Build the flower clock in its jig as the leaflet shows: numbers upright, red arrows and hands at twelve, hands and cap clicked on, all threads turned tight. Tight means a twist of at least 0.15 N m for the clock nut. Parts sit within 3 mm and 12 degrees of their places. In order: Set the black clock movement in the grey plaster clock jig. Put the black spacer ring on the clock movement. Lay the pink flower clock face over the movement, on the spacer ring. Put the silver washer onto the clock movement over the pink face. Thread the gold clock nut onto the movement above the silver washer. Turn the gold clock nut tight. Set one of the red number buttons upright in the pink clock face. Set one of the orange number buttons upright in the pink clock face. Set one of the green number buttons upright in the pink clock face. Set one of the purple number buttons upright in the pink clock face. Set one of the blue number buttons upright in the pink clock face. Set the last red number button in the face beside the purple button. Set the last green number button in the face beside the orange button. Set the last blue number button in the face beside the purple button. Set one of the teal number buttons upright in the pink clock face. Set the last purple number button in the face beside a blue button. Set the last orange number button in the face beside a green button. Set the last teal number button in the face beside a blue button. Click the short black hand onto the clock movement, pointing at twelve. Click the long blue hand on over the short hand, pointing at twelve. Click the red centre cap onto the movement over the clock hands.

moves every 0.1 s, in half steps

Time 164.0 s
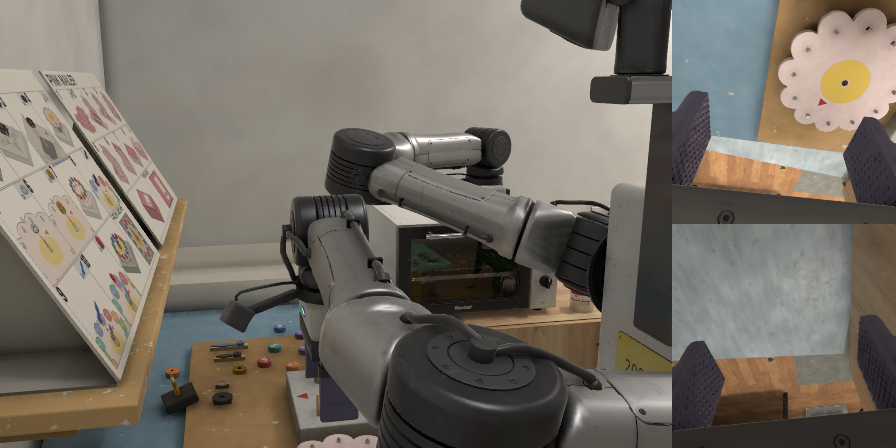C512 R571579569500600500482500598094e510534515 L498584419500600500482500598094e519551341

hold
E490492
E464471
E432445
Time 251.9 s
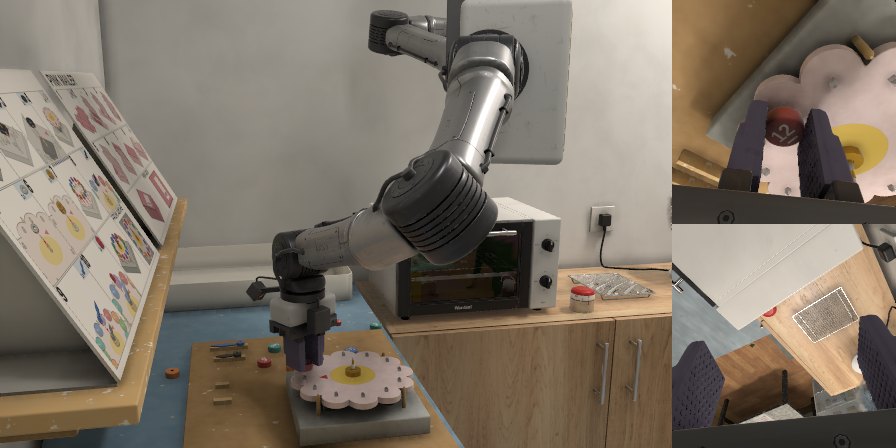C512 R613516725500600500527500596094e535472702 L487612500500600500574500567025e529536437

hold
hold
hold
L500510500
L500520500
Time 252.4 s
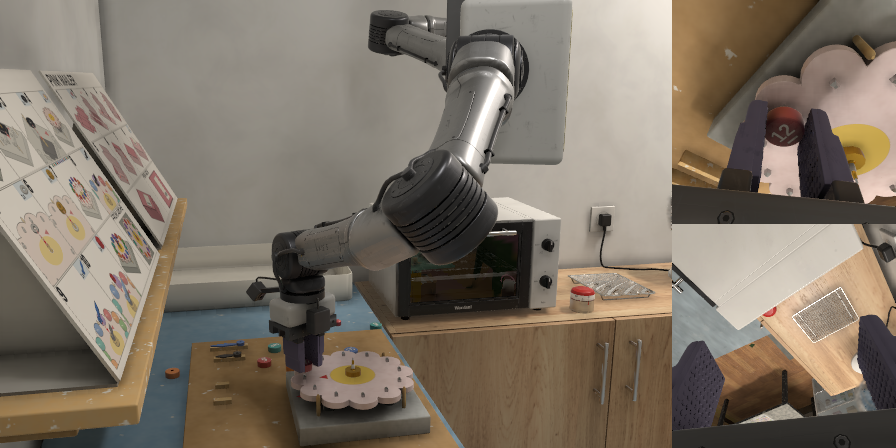C512 R613516725500600500527500596094e534472702 L487612500500600500575500566025e530536437

L500522500
L500518500500502500511
L500510500
hold
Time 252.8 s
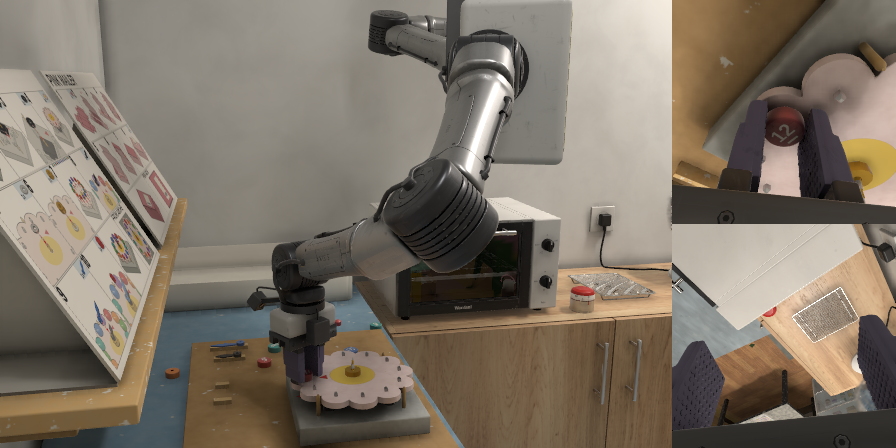C512 R613516725500600500527500596094e534472702 L487616500500600500575500566025e530538438

hold
hold
hold
hold
hold
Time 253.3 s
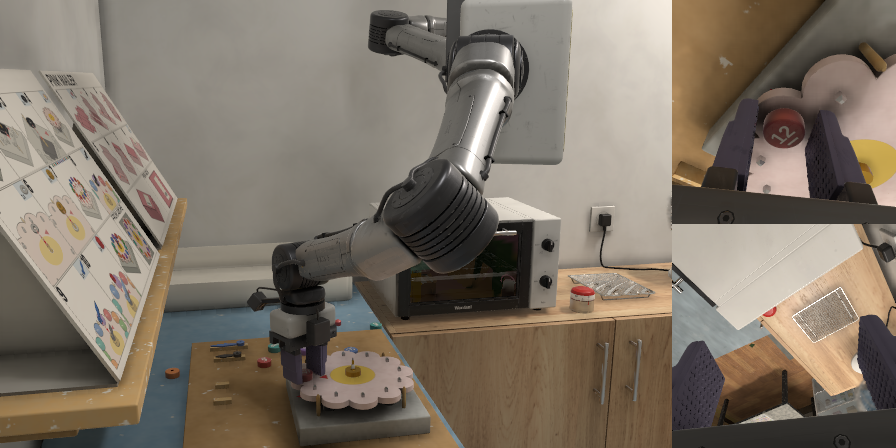C512 R613516725500600500527500596094e534472702 L487616500500600500575500566036e530539438

Le508508502
Le524526505
Le539540510
Le545548515
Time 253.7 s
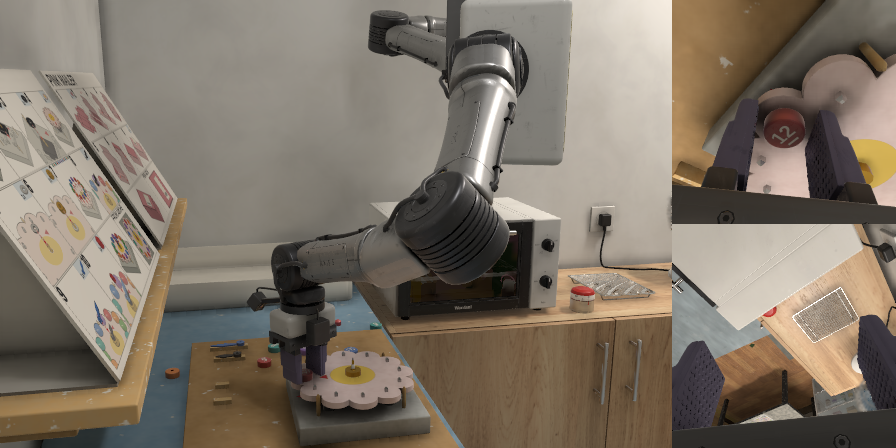C512 R613516725500600500527500596094e535472702 L487616500500600500575499566036e535544439

Le547552521
Le550556525
Le550556531
Le550558539
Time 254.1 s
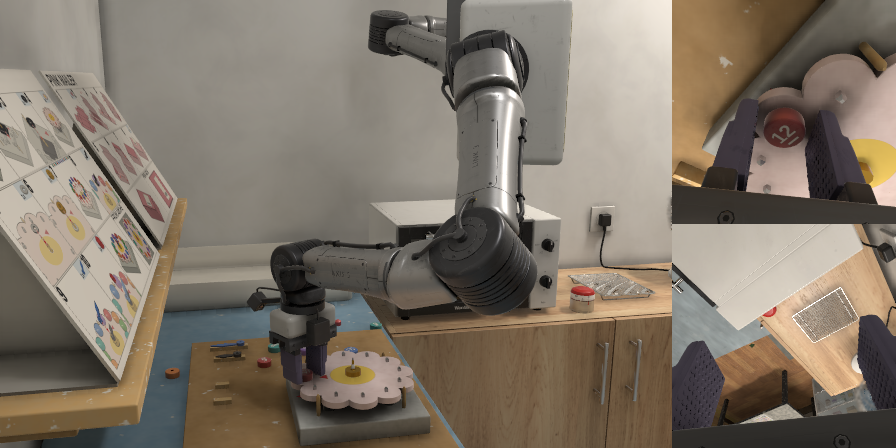C512 R613516725500600500527500596094e535472702 L487616500500600501575499566036e545555444

Le549560545
Le547560549
Le543558556
Le540556562
